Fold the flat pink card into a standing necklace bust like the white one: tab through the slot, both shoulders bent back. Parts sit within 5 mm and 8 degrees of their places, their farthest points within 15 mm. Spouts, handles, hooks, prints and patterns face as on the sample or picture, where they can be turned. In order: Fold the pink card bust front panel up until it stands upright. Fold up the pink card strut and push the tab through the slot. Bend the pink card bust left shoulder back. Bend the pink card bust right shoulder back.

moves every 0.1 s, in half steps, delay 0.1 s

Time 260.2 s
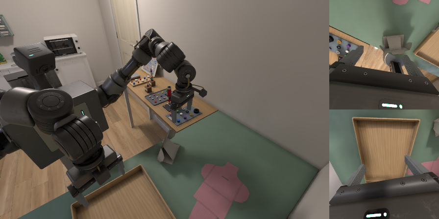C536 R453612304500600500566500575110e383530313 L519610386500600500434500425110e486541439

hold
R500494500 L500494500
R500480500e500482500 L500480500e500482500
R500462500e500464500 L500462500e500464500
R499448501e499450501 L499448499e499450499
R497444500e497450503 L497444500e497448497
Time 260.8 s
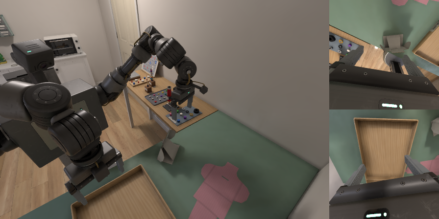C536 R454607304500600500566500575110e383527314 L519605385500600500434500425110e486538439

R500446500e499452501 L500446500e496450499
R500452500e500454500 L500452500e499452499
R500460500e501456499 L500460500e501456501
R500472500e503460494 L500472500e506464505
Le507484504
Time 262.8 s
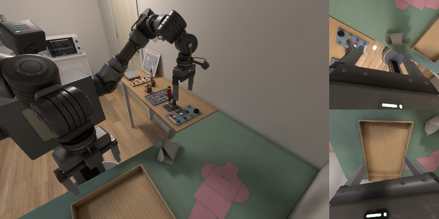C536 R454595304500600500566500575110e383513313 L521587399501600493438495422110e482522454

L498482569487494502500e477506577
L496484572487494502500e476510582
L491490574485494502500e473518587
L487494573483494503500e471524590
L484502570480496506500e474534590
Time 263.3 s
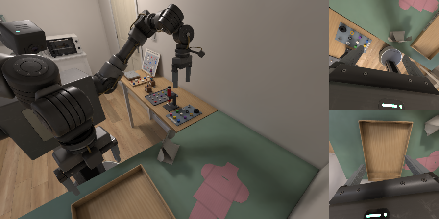C536 R454595304500600500566500575110e383513313 L520583417500598480442484420110e476525475

L480508566478500506500e474542590
L475518559478502506500e476552590
L473524549476504508500e479562584
L470528538473508508500e484570578
L466534525472512509500e488580571
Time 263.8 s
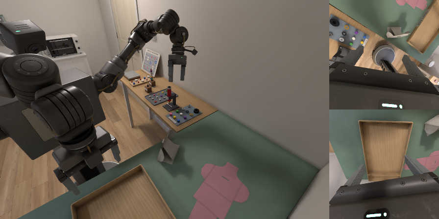C536 R453595304500600500566500575110e383513313 L514588430493592461442464427110e471539496

L464536513471516508500e494584562
L460538499469520510500e503594552
L458538483469524510500e511596541
L456536470471528508500e519596526
L455532458470532505500e526594513
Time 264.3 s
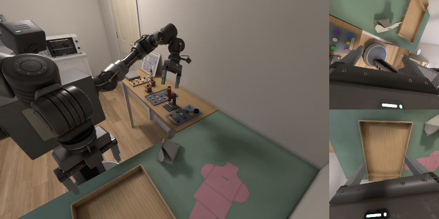C536 R454594304500600500566500575110e383513313 L505597429478578441435443450110e473562508

L450526448470536502500e533590500
R499500499 L447520440472538501500e541588489
L444512434473542500500e549578474
L441504431474544498500e554570460
L437498430477548495500e556560451
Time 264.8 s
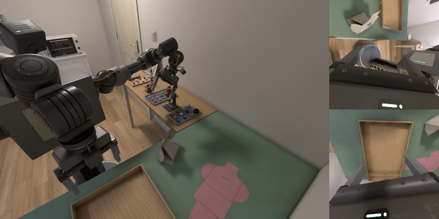C536 R453595304500600500566500575110e383513313 L492601415457563435425435488110e483582505

L432492432478548491500e559546443
L431486433481550488500e563528433
L430486440484550488500e560514430
L429482447487552485500e557498422
L429482453489550482500e552484423
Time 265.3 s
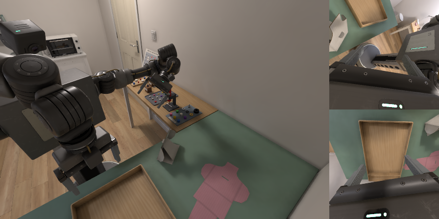C536 R453595304500600500566500575110e383513313 L475599400437559449423444530110e497589488

L432484461491548481500e542474422
L432486470494546478500e538466424
L438486478496544477500e533456427
L443490485499542477500e524448427
L447492489502540477500e519440433
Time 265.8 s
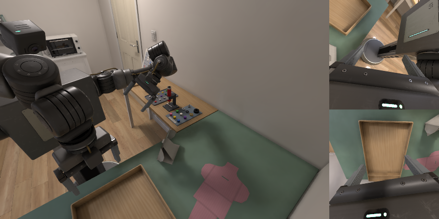C536 R453595304500600500566500575110e383513313 L460596393433568469430458558110e505582473

L453494495503536476500e511434439
L460496499503534476500e505434445
L465498503503530476500e500436450
L470500505505528477500e496438455
L476500508506524479500e491440459
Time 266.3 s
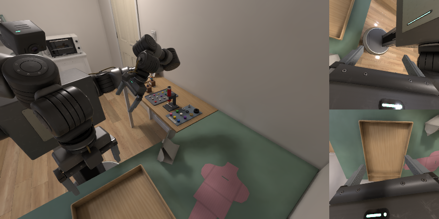C536 R453595304500600500566500575110e383513313 L449595393444582491444470577110e507564456

L482500508508520480500e489442465
L485500508506518481500e486446471
L488500508507516484500e486452476
L490502507505512486500e487460479
L493500507505510488500e488466483
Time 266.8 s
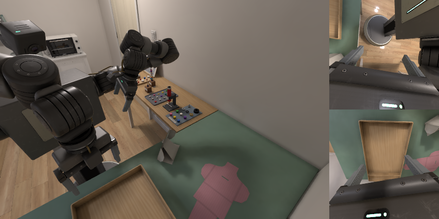C536 R453595304500600500566500575110e383513313 L446595395457590504452474584110e504551449

L496500507504508490500e490472488
L497500506504506493500e491478492
L497500503503504494500
L499500501
hold
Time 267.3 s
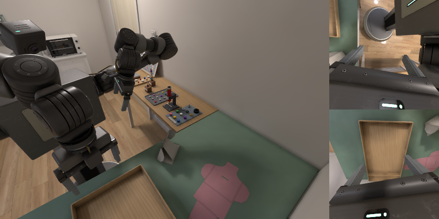C536 R453595304500600500566500575110e383513313 L445595396463592508454474585110e502546446

hold
B500500502
B500500507
B500500516
B500500525
B500500534
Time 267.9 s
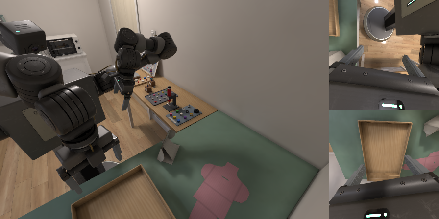C536 R456595307500600500563500577110e387513314 L445595398463592507452474584110e500547452

R502500504 L500500503 B500500541
B500500549
B500500555
L499500501 B500500562
R501498501 B500500567
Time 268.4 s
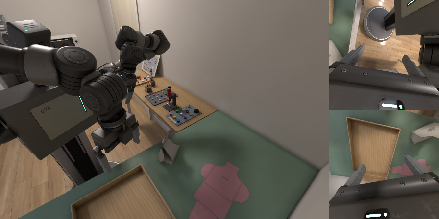C536 R471595325500600500549500587110e402513320 L444595413462592500438474574110e488547477

B500500572
B500500576
R499500501 B500500580
B500500582
B500500585
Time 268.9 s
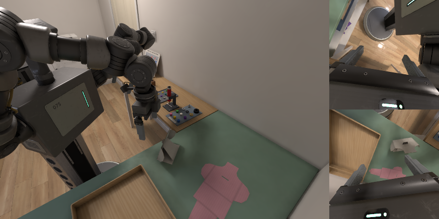C536 R486595354500600500527500596110e418513331 L438595433463592491422474557110e467547503

B500500586
B500500586
B500500585
B500500583
B500500582
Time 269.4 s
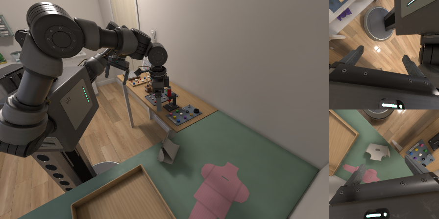C536 R493595394500600500496500600110e436513352 L424595454467592480408474530110e430547530

B500500577
B500500572
B500500567
R500500497 B500500562
B500500556
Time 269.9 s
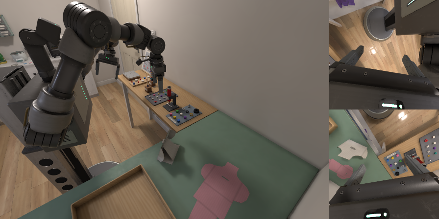C536 R489595433500600500466500594110e447513378 L405595470475592471403474502110e385547545

B500500550
R501500499 B500500541
B500500533
R503500497 B500500525
R501500496 B500500517
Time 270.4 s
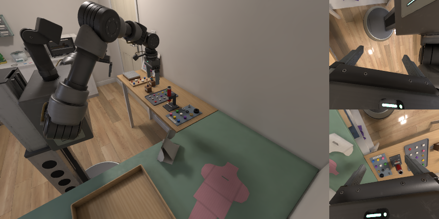C536 R482595453500600500452500588110e449513391 L393595476480592468404474486110e363547547

L503500500 B500500508
B504500502
B515500500
L503500500 B529500499
B542500499
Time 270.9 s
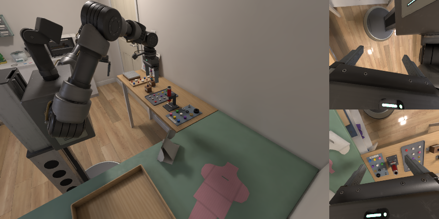C536 R483594456501600500450500587110e454513395 L393595478481593468405475484110e366547550

B553500499
B559500500
B564500500
B563500499
B561500499
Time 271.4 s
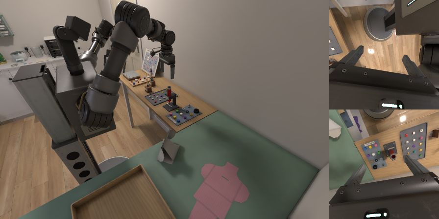C536 R509595472500600500450500587110e481513410 L420595494480592467405474484110e394547565

B555500500
B546500500
B534500500
B521500500
B509500499
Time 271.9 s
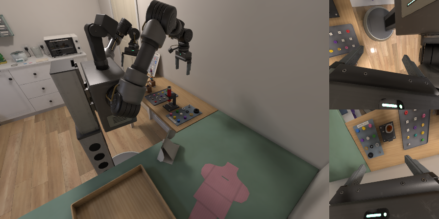C536 R531595484500600500450500587110e500513421 L442595506480592467405474485110e412547576

B501500495
R496496496 B499500487
B499500478
L504500498 B500500470
R506502497 B500500463
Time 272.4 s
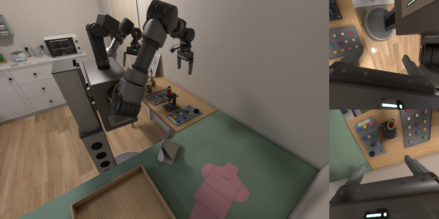C536 R533594479500600500454500589110e499513416 L445595505479592468404474489110e421547576

B500500455
B500500448
B500500441
R501500499 L501500499 B500500435
B500500430
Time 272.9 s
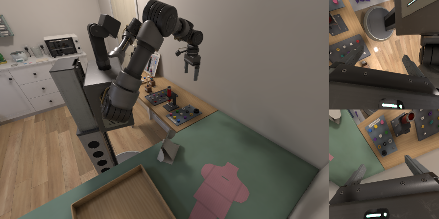C536 R541594455500600500471500596110e495513399 L459595497473592473404474507110e450547571

B500500426
B500500423
B500500419
R499500499 B500500417
R500500497 B500500416
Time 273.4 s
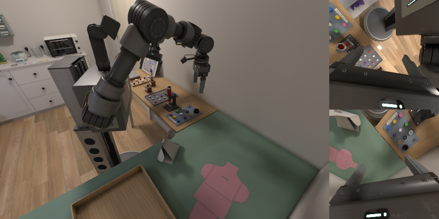C536 R544595418500600500499500600110e484513376 L477595481467592481409474533110e489547554

B500500414
B500500414
B500500415
B500500416
B500500421
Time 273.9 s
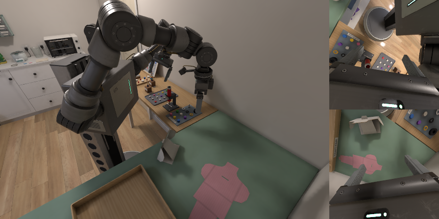C536 R536595381500600500527500596110e468513360 L489595461463592491422474557110e519547531

B500500424
L500500500 B500500427
B500500432
B500500438
B500500444
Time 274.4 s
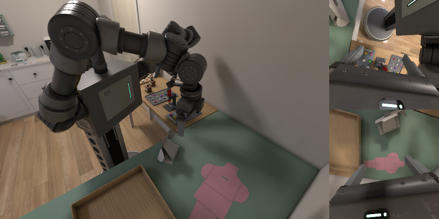C536 R517595347500600500554500584110e444513345 L496595437462592503443474578110e546547492

R500500503 B500500450
B500500458
L500500503 B500500465
B500500473
R501498501 B500500481
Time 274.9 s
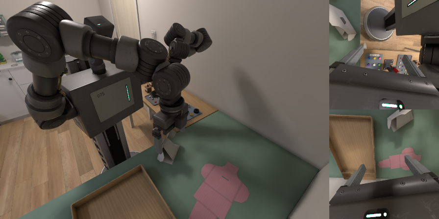C536 R502595331500600500567500574110e432513342 L496595423463592509456474586110e554547472

B500500490
R502500504 L500500503
hold
hold
hold
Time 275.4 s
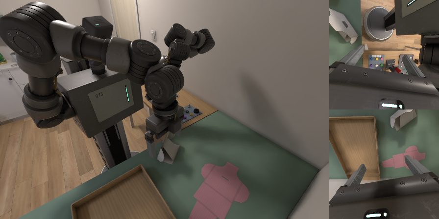C536 R500595330500600500569500572110e430513342 L496595421463592510458474587110e555547469

hold
R510510498504514498460 L509496481500498506460e499498499
R521522498510532495460 L524496460501498514500e497494494
R541538494520558494460 L546500428501494523500e494486486
R553552490527576492460 L564508401500490527500e491478475
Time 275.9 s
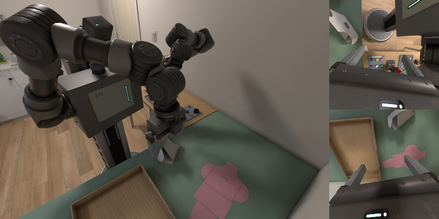C536 R502596330501600502575497566102e432515339 L498595418459591509458472587099e554546469

R560560488532590495460 L581528387498484526500e491480459
R562562489537596499460 L588546388498480520500e497490445
R562562489540598504460 L588566396499480510500e505510433
R559562489540598507460 L589578405497480503500e510526427
R558562488541596511470 L587590412498480496500
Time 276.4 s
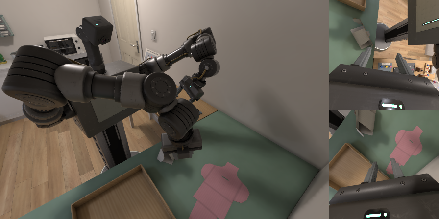C536 R517612327515595526598488487023e440538315 L518604391442581502453464581070e554545454

R555560488544596514500 L588596418500480492500
R552562485546594518500 L589602425501482487500
R550562484549594521500 L591604432501484482500
R549562483549590524500 L591606437502486477500
R547564481550590525500 L594606440503488473500
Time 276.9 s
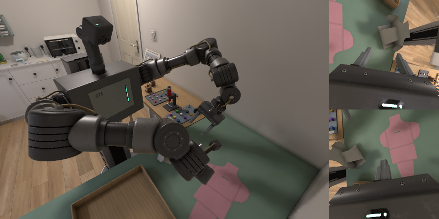C536 R530627323530585543558520421000e444562303 L540628372450586495439468573070e555555435

R545566481552588529500 L598604444505490469500
R542568479553586531500 L601600447504492463500
R539566479553580531500 L603588451504494460500
R535564480551574531500 L603576454506498459500
R529560483546566527500 L595558460506500459500e463554416
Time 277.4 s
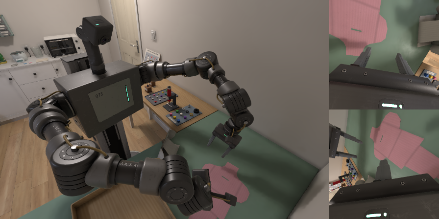C536 R541643318545573552487562423000e447586302 L564651360475597496428484567070e549567414

R523552484539556523500 L579542465506502462500e463554428
R515538487529540516500 L559528475505502472500
R512522492519526512500 L540516483503502479500
R506510497509512505500 L521506492
hold
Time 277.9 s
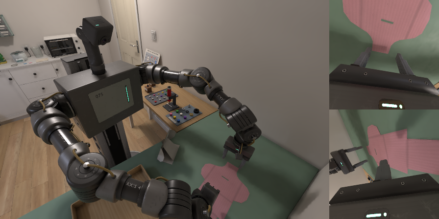C536 R545653315553567552453575453000e449596304 L580659353499600500427499568070e542575402

R500500500
R500498500500500500500
hold
hold
L500512500500500500496
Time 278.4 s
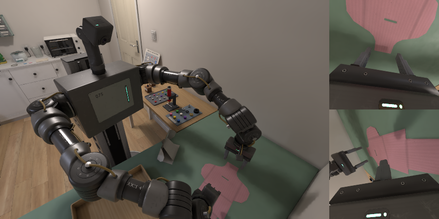C536 R546653315553566552452575454000e449596304 L580660353500600500427500568070e542575402

L499526499e498528493
L499538499
L500538500
L501528501
L500516500
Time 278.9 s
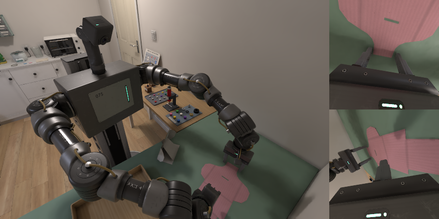C536 R546653315553566552452575454000e449596304 L580666353500600500427500568066e542581401

L500508500
hold
hold
L500504500500500500493
hold
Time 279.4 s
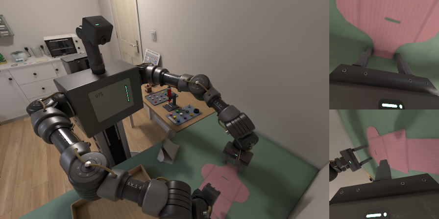C536 R545653315554566552452575454000e449596304 L580667353500600500427500568066e542582401

hold
L500504500500500500493
hold
hold
hold
L500504500500500500493
L500504500500500500504
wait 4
R503500503 L499500501
R504500504 L499492501500498500500
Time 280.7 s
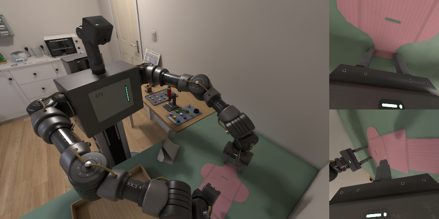C536 R545653315554566552452575454000e449596304 L580667353500600500427500568056e542582401

R509500508 L497468500
R510500512 L497442497
R508500512 L494422495
R506500508 L490416493
R504508504 L488422489
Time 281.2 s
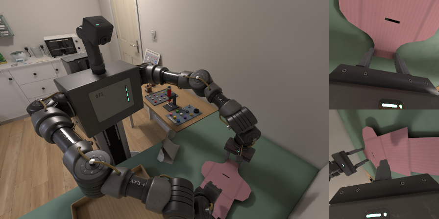C536 R547653317553566552452575454000e451596306 L580656352500600500426500567056e541573402

R506516505 L488436486
R507528507500498500500 L490462490
R509534508 L496484496
R509538511
R510536512
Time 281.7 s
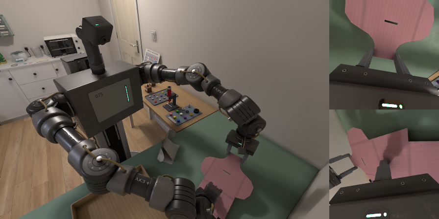C536 R549659319553566553453575453000e455599311 L577645350500600500426500567056e538569400

R509530511
R507522510
R506516508
R504512507 L501500501500500500514
R504510504
